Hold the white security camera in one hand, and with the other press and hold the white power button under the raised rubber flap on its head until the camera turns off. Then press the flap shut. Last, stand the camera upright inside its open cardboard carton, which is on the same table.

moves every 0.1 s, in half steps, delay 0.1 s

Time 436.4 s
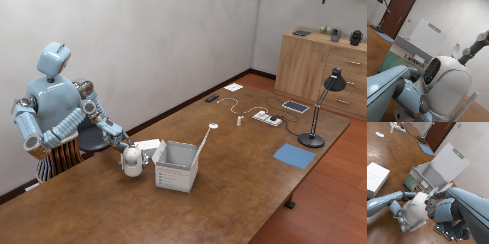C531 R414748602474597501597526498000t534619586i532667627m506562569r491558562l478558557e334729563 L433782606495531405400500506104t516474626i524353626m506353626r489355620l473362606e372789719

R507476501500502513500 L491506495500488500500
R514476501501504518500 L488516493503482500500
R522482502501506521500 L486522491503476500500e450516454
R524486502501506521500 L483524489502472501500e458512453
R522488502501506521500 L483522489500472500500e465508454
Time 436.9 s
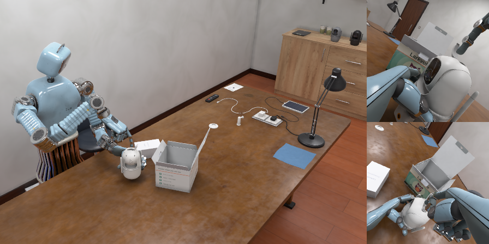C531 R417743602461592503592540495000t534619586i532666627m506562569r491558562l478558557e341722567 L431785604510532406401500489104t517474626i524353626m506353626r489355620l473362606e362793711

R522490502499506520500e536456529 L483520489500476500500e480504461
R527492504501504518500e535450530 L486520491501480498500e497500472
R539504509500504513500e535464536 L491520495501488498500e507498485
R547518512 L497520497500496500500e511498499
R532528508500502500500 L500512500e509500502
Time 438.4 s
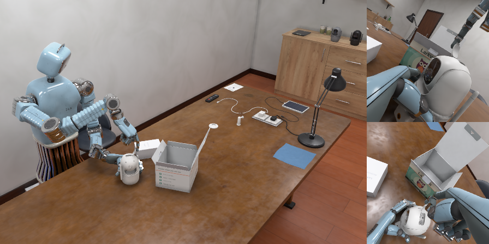C531 R424747602448585506585552490000t534619586i532666627m506562569r491558562l478558557e351714576 L429793602527532409404501471105t517475625i525353626m506353626r489355620l473362606e358794702

R460502489
R460506489
R463512488
R468518489
R478520495
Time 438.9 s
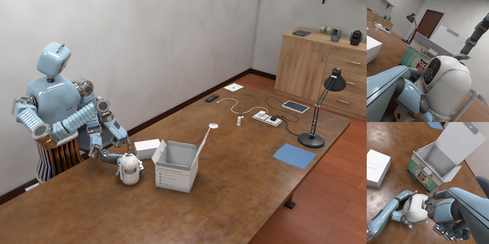C531 R413749599448585506585552490000t534619586i532666627m506562569r491558562l478558557e343718568 L428793602527532409404501471105t517475625i525353626m506353626r489355620l473362606e358794702

R490518500
R496518502
R497522500
hold
R498514499
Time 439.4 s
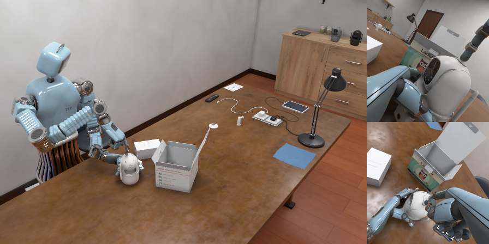C531 R411752599451587506586550491000t534619586i532665628m506562569r491558562l478558557e340721566 L428793602528532409404501471105t516475625i525352626m506353626r489355620l473362606e358794702

R497498497499500507500i499502499
R493480492502502504500
R485472475508510496500
R474474456513516487500
R468486444517518483500i501500500
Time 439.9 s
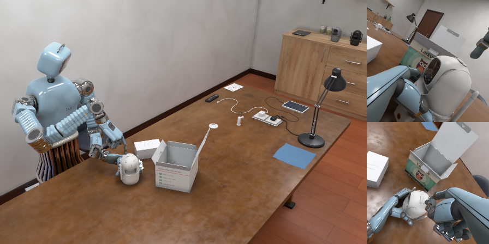C531 R409748595453588512587548489000t534619586i531667627m506562569r491558562l478558557e337720564 L429793602527532409404501471105t516475625i525352626m506353626r489355620l473362606e358794702

R467492440519520479500
R465494441520520478500
R465494441520520478500
R465494441518520478500
R466494444518520478500
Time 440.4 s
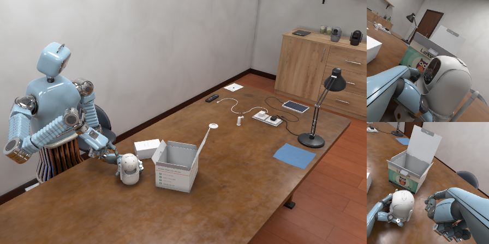C531 R400746578479590537593531478000t534619586i532667627m506562569r491558562l478558557e311730554 L428793602527532409404501471105t516475625i525352626m506353626r489355620l473362606e358794702

R466496444520522478500
R465496441520522478500
R467496445518518481500
R471498450515516481500
R477498461513514484500
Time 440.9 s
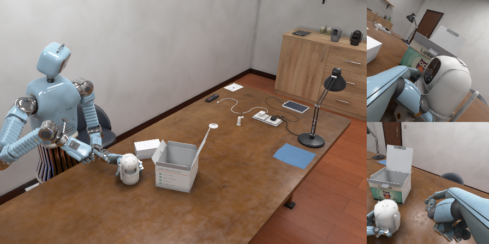C531 R393744563506584554592517464000t534619586i532667627m506562569r491558562l478558557e290739553 L428793602527532409404501471105t516475625i525352626m506353626r489355620l473362606e358794702

R481498472509510489500
R490500487505506497500
hold
R500500500500500500500
hold
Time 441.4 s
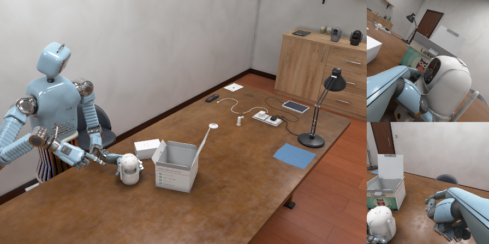C531 R390744560513581558591514460000t534619586i532667627m506562569r491558562l478558557e285741554 L428793602527532409404501471105t516475625i525352626m506353626r489355620l473362606e358794702

hold
L500502500t500485505i500517504m500509501r500502500
Lt500495504i500506502m500503501r500501500
L500500500t500501501i500499500m500499500r500499500l500499500
Lt500504500i500496500m500496500r500496500l500496500
Lt500507497i500494500m500494500r500494500l500494500
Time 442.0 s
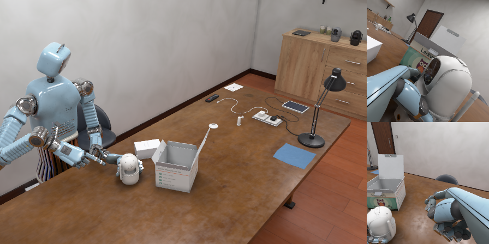C531 R390744560513581558591514461000t534619586i532667627m506562569r491558562l478558557e285741554 L429793602527532409404501471104t516474627i525353626m507353626r489355620l473362606e358794702

Lt500512496i500487496m500484496r500483497l500480493
Lt500511495i500484495r500487497
Lt500506497i500489497m500491497r500490498
Lt500501498i500497499r500496499l500497498
Lt500498500i500502501r500497500l500497497
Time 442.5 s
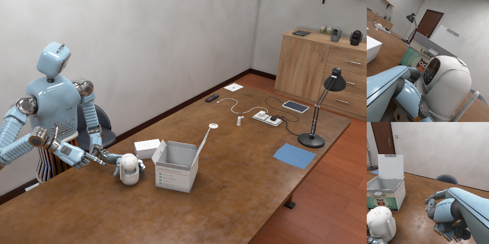C531 R390744559513581558591514461000t534619586i532667627m506562569r491558562l478558557e285741554 L429793602527532409404501471108t516487622i525335622m507337622r489339618l472341599e358794702

Ll500498498
hold
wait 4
L499498504
L495492516e513498519
L490486531e522496536
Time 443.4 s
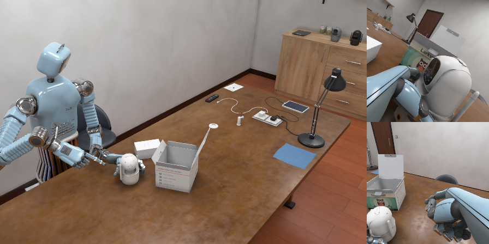C531 R390744559513581558591514461000t534619586i532667627m506562569r491558562l478558557e285741554 L428793602527532409404501471108t516485622i525336623m507337622r489336618l472339598e358794702

L485478550e508496553
L481470565e481500559
L484456561508504499500e484498554
L489442545518510497500e510492542
L496438520525514495500e539490516
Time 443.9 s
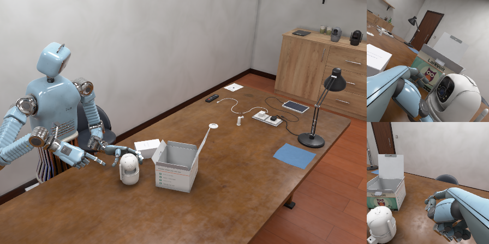C531 R390744560513581558591514461000t534619586i532667627m506562569r491558562l478558557e285741554 L424786616526535410404501472108t516485622i525336623m507337622r489336618l472339598e358793715

L503440497529516493500e558490493
L506442487530516491500e567488474
L506442487530516491500e569486469
L506444487532516492500e570482461
L505448484531516494500e568476457
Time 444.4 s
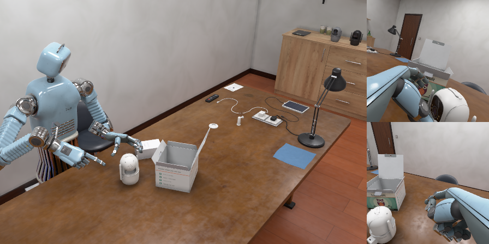C531 R390744559513581558591514461000t534619586i532667627m506562569r491558562l478558557e285741554 L424770617517557419402513488108t516485622i525336623m507337622r489336618l472339598e374790713

L507458482531516494500e565474458
L506470479532516492500e561472459
L509482473532516492500
L510490472531516494500
L510494472529516493500
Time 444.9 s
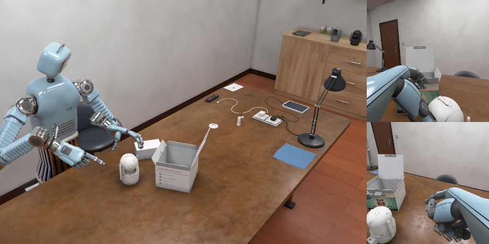C531 R390744560513581558591514461000t534619586i532667627m506562569r491558562l478558557e285741554 L426762612510578438402519509108t516485622i525336623m507337622r489336618l472339598e391782702

L510496472529516493500
L507496472531516494500
L505496471531516494500
L507498472528514494500
L508498478525512495500e529468474
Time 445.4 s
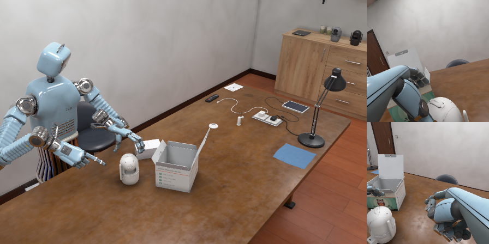C531 R390744559513581558591514461000t534619586i532667627m506562569r491558562l478558557e285741554 L428761604507593465407519531108t516485622i525336623m507337622r489336618l472339598e403772690

L504498483518510497500e524472480
L503498487513508497500
hold
hold
L500498500
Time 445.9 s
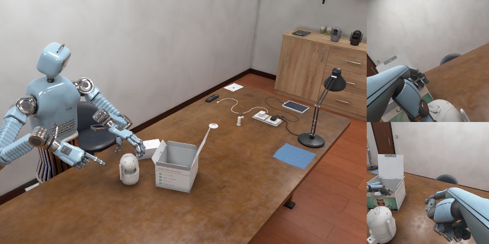C531 R390744559513581558591514461000t534619586i532667627m506562569r491558562l478558557e285741554 L430761601508597477410517540108t516485622i525336623m507337622r489336618l472339598e407768687

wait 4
L500502500
hold
hold
hold
L495518503501498498500t500496504i500506503m500505503r500505503l500505505
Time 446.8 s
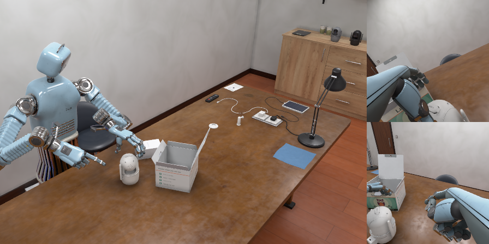C531 R390744559513581558591514461000t534619586i532667627m506562569r491558562l478558557e285741554 L430762601508597476410517540108t516485622i525336623m507337622r489336618l472339598e407768687

L490538502501496498500
L492550501502496501500t500494503i500505503r500505503
L494550501t499499500i500504503m500504503r500505503
L499544502i500502501m500501501
L500532503t500500499i500502501m500503502
